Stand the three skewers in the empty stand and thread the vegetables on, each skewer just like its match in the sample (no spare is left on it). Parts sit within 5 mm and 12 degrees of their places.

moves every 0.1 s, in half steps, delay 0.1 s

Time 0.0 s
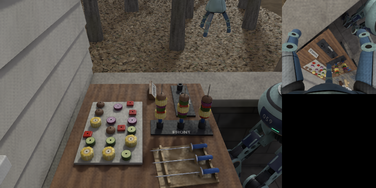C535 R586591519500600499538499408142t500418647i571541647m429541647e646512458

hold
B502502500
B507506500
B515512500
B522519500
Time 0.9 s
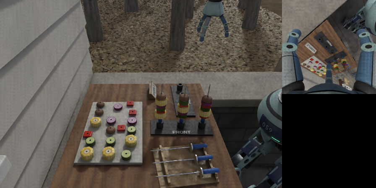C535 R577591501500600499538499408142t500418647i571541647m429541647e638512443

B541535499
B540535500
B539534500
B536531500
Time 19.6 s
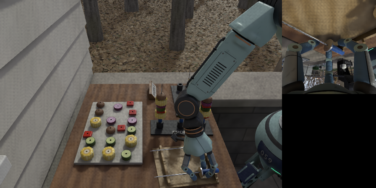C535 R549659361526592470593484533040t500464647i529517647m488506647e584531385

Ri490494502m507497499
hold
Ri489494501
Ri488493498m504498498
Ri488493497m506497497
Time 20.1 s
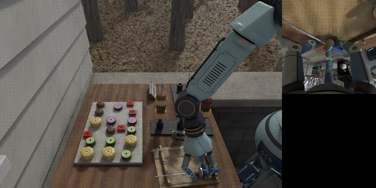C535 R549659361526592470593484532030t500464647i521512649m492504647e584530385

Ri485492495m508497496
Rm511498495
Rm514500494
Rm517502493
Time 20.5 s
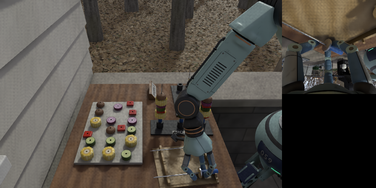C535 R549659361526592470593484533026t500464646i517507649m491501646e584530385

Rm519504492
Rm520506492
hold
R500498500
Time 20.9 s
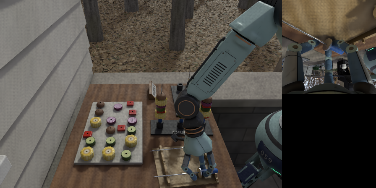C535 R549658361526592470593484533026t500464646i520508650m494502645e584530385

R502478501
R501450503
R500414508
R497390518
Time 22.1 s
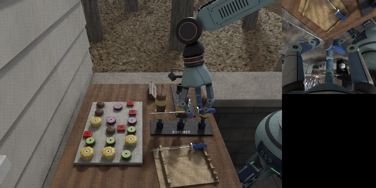C535 R543608390514593467594497533027t500464646i522509651m497504645e614513393

R484456617496498547500
R484464619495498551500
R487472622493498555500
R493480623495500557500
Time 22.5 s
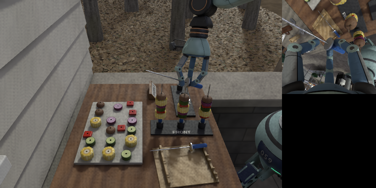C535 R539598415480590462588533533027t500464647i523509651m497504645e620511395

R496492627494500559500
R502506626494498559500
R510526623495498557500
R519544613493498555500
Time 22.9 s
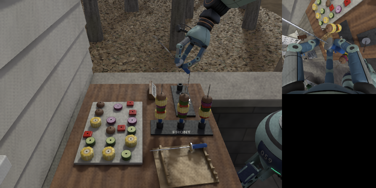C535 R537597439448574458569565531027t500464646i523509651m497504645e617512403

R529566599494498553500
R537586589494498553500
R537598577495498549500
R534606565495500542500
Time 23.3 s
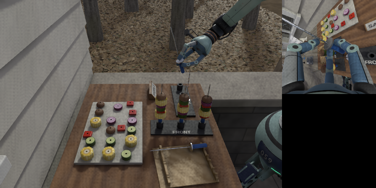C535 R544612463422542453533591526028t500464647i523509651m497504645e608525438

R527606548496500532500
R519598533499500523500
R510574516501500511500
R503550505
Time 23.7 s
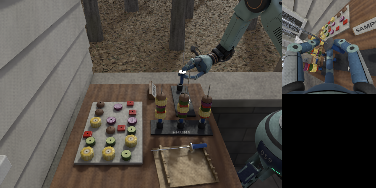C535 R549633473415523452513596524028t500464646i523509651m497504645e605544460

R500524500
hold
R500500500
hold
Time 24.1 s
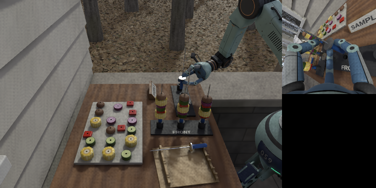C535 R549638473415523453512596524028t500464646i523509651m497504645e605546461

R501502498
R506508494
R511516491497500501500
R511524491
R509530492
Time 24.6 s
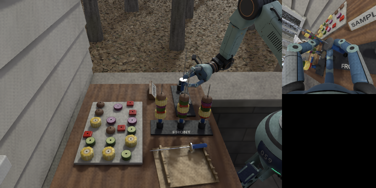C535 R550640472415522452512596523028t500464647i523509651m497504645e605547462

R504530495
R501528498
R500526500
R500526500
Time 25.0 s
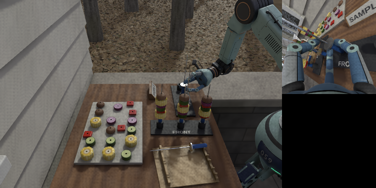C535 R551647471415522452512597523028t500464646i523509651m497504645e604553466

R500524500
R500520500
R502512501
hold
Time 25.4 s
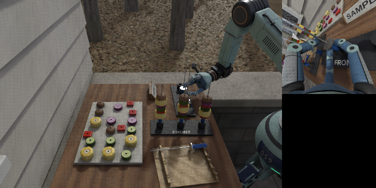C535 R551651471415522452512597523028t500464646i523509651m497504645e603556468

R500500500
hold
Ri505503500m493504502
Ri511506500m489506502
Ri514508500m490506500
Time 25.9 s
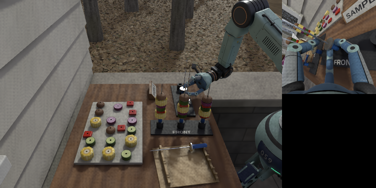C535 R551651471415522452512597523031t500464646i525511651m495506646e603556468

Ri508505499m492504501
Ri500502498m498499501
Ri495500497m501497501
hold
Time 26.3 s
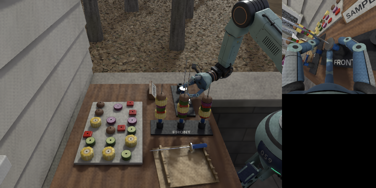C535 R551651471415522452512597523043t500464647i532516649m486510647e603556468

Ri498500498
hold
Ri500501499
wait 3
R520500510
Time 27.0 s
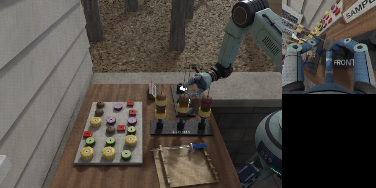C535 R551651471415522452512597523040t500464647i529517647m488507647e603556468

R538498520501500498500
R543488522502500494500
R538470518502502488500
R522438509505502478500
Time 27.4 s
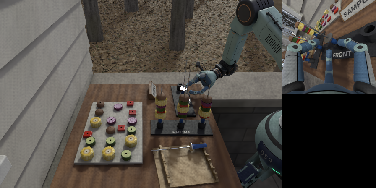C535 R559649475415525453515596524040t500464647i529517647m488507647e608555470

R504408501507502471500
R488390492509504465500
R479382481509504459500
R477390459510504455500
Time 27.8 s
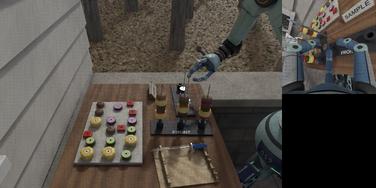C535 R558627474425550458541586529040t500464647i529517647m488507647e612528445

R478402436511504453500
R481416412512506449500
R485430395512506447500
R489446383511506445500
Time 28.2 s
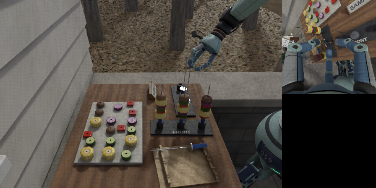C535 R555609456448578466571562534040t500464647i529517647m488507647e617513410

R490460379511508445500
R492470378511508445500
R493476374510506447500
R494484372510506449500
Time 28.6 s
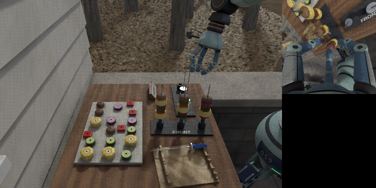C535 R554602430482596477591525534040t500464647i529517647m488507647e627510391

R494494372509506451500
R492506374508506454500
R488520379504506459500
R487536395504504468500
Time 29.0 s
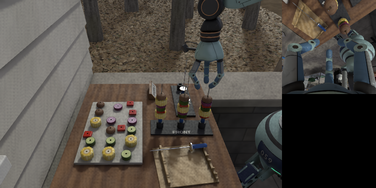C535 R554603403514598485595492531040t500464647i529517647m488507647e624510391

R485554414501504475500
R483574442
R480592469497502495500
R480610491
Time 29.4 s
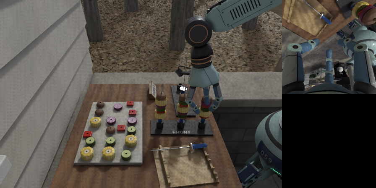C535 R551615390524596486594481530040t500464647i529517647m488507647e614513391

R478620504
R479616506
R482602505
R489576501
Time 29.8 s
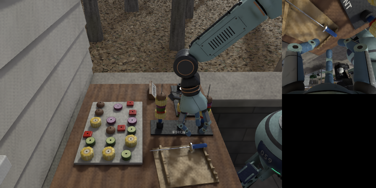C535 R546640390525596486593480529040t500464647i529517647m488507647e597520392

R496550499
R501524498
hold
hold
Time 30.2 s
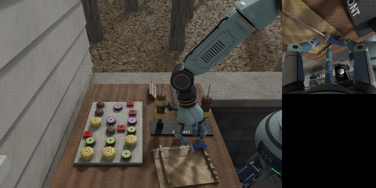C535 R546649390525596485594480529040t500464647i529517647m488507647e590525392

hold
hold
R500512500
R499526497500498500500
R499536496
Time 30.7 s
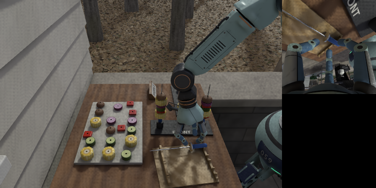C535 R546651390525596486594480529040t500464647i529517647m488507647e588526392

R500540494
R502532494
R501522496
hold
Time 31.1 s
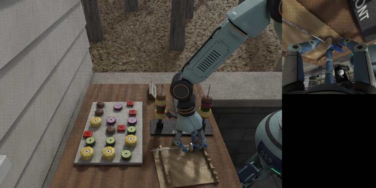C535 R546658389525596486593480530040t500464647i529517647m488507647e584529392

hold
hold
Ri490494502m506496498
hold
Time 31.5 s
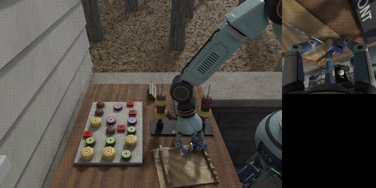C535 R546659389525596486593480530037t500464647i528516647m490507647e584529392

Ri489494501
Ri488493498m506496499
Ri486492496m507496498
Ri485492495m509496497
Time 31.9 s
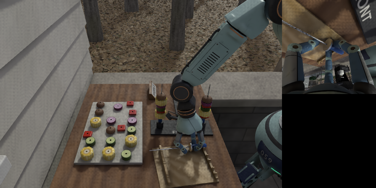C535 R546659389525596486593480530027t500464647i518510649m492502647e584529392

Rm512498495
Rm515500494
Rm517503492
Rm518506491
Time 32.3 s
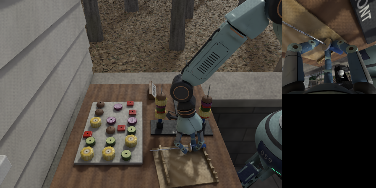C535 R546658389525596486593480530026t500464646i518508649m492501647e584529392

hold
R500502500
R500498500
R500476500499500502500
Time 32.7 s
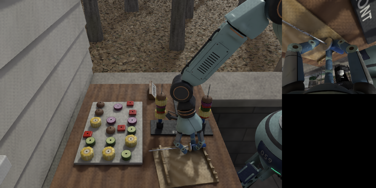C535 R546658389525596486593480530026t500464646i520509650m495503645e584529392

R500448500498498506500
R503414503496498513500
R504388508494496519500
R502374515492494525500
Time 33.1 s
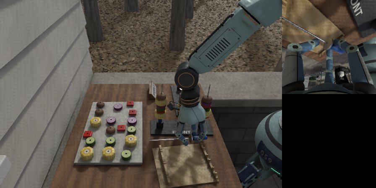C535 R546641389516597483594490532027t500464646i522509651m497504644e599520392

R499374523492494527500
R497380537491494529500
R494388553490494531500
R492404573490492532500
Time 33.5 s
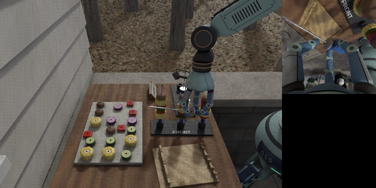C535 R544615397495597477592514536027t500464646i522509651m497504644e621511392

R495422591489492534500
R507442605489492534500
R520458615489492536500
R534472620488492538500
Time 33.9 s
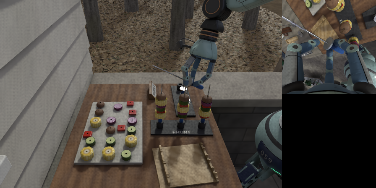C535 R544602416474591468584538538027t500464646i522509651m497504644e627510391

R541484622488492538500
R543494623489492536500
R541500624490492537500
R532510623490492537500
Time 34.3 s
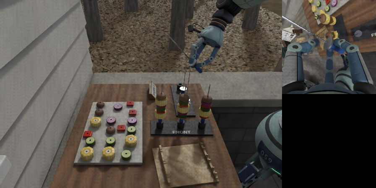C535 R552598442451576458567564537027t500464646i522509651m497504644e622511398

R524518625489490536500
R510528627489490536500
R496538625489492536500
R483552614489494534500
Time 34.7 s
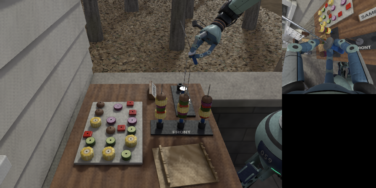C535 R555601469436556448544583535027t500464646i522509651m497504644e615518426

R475566605490494532500
R474584588490496531500
R478602571491496529500
R486610546492496525500
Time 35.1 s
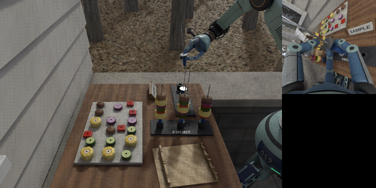C535 R551616491427535441521593529027t500464646i522509651m497504644e610538456

R490604524494496519500
R493580510496498511500
R495552503500500506500
R499526497
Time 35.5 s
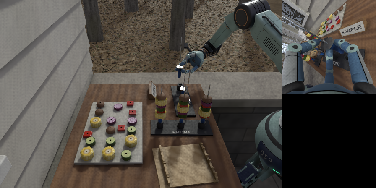C535 R549636496425523438508596525027t500464646i522509651m497504644e607559472

hold
hold
hold
R508508496502500501500
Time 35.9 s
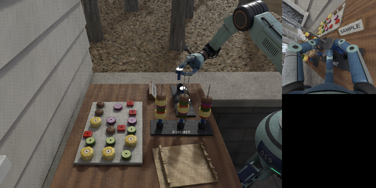C535 R549638496425523438508596526027t500464646i522509651m497504644e607562473

R513518493503500503500
R513526493503500503500
R510530495503500503500
R505530497
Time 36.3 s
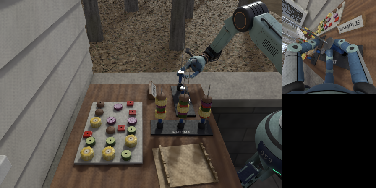C535 R551642494424523439506596528027t500464646i522509651m497504644e608563474

R503528499
R500528500
R500526500
R500524500
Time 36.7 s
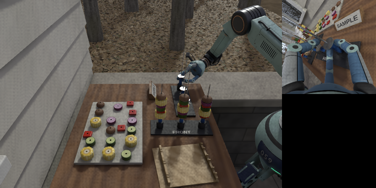C535 R552649494424522439506596528027t500464646i522509651m497504644e607568476

R500520500
hold
hold
R500500500
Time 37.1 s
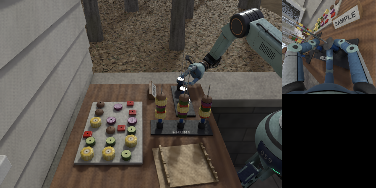C535 R552651494424523439506596528027t500464646i522509651m497504644e607570477

hold
Ri505503500m491505503
Ri511506500m487508503
Ri514507500m487508503
Ri508505499m491504502
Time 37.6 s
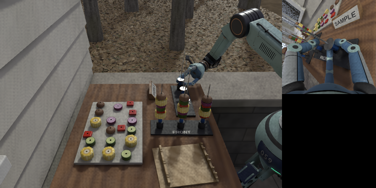C535 R552652494424523439506596528034t500464646i526512651m492508645e607570477

Ri500502498m499499501
Ri496500497m503496500
Ri496500497
Ri498501498m503497499
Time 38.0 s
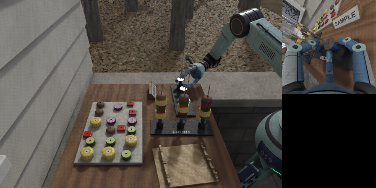C535 R552652494424523439506596528043t500464647i531516649m485510647e607570477

hold
Rm501499500
hold
hold
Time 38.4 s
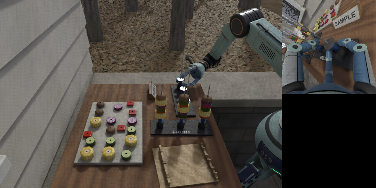C535 R552652494424523439506596528040t500464647i529517647m488507647e607570477

hold
R515500511
R533498523
R537486528505498497500
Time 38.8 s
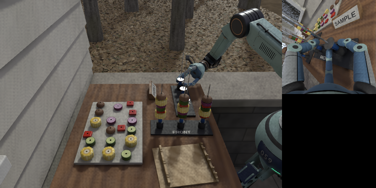C535 R553652495424523439506596529039t500464647i529517647m488507647e608570478

R532466525510494495500
R526432517519490493500
R520402509526484489500
R512382502534480486500
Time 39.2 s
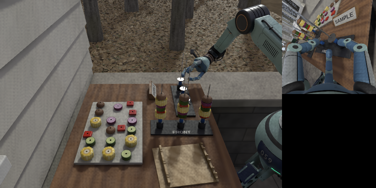C535 R560644500427530438507593536039t500464647i529517647m488507647e613564477

R503374497538478485500
R487376488541476484500
R471384480541476482500
R449398469543474482500
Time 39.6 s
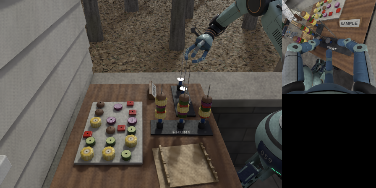C535 R560615499444558440509575565039t500464647i529517647m488507647e611538457

R432420457543474482500
R416446448543474482500
R405470441546474481500
R401500435548472480500
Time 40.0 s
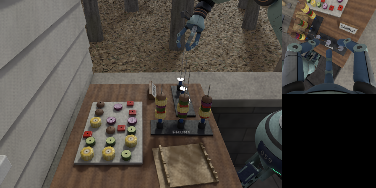C535 R548601491462579452503553585039t500464647i529517647m488507647e606530444

R401524429550472480500
R408546427552472481500
R415558425552472481500
R420568427550472480500
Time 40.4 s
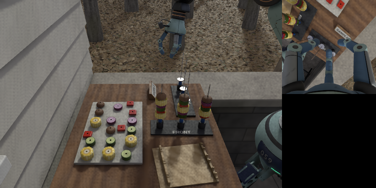C535 R525608475486598485487513598039t500464647i529517647m488507647e593527423

R424576430548472481500
R425582430548472481500
R429584432545474483500
R431586432543476484500
